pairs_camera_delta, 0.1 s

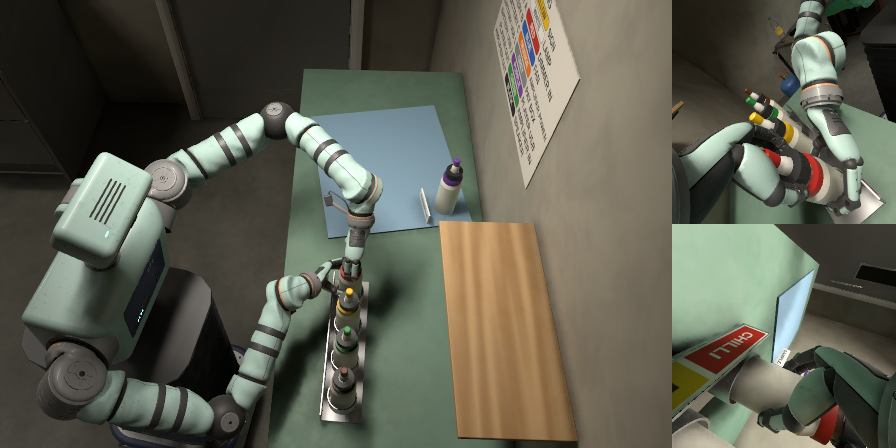R 33 145 1357, 84 34 41, 7 -83 55, 50, tips 13 9 104, 19 71 105, 3 72 105. L 37 98 1288, -1 55 83, 7 -83 55, 41, tips 13 -12 104, 21 -66 105, 5 -66 105. Base. Camera 1306, 0 -55 -83

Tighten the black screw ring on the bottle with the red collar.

R: position x=+0 y=+0 z=+0 rotation rx=-0.1 ry=+0.0 rz=+0.0 grip=-15 thumb thumb_x=+3 thumb_y=+35 thumb_z=-9 index index_x=-1 index_y=-24 index_z=-4 middle middle_x=+0 middle_y=-14 middle_z=-3 | L: position x=+0 y=+0 z=+0 rotation rx=+0.5 ry=-12.7 rz=-19.4 grip=+9 thumb thumb_x=+0 thumb_y=+5 thumb_z=+0 index index_x=+0 index_y=-5 index_z=+0 middle middle_x=+0 middle_y=-5 middle_z=+0
